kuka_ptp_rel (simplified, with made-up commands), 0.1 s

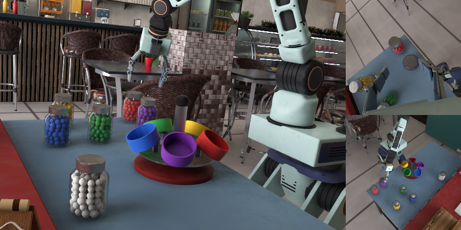R joints -8 27 -61 110 5 40 62, 339 -402 188, -6 -42 -91, -93 36 -10, 98. Torso joints 286. Base. Camera 941 788 383, -51 -83 -23, -86 50 11

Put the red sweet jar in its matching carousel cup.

PTP_REL {A1 4.07, A2 1.57, A3 2.61, A4 -0.93, A5 -0.23, A6 -2.39, A7 -5.03}
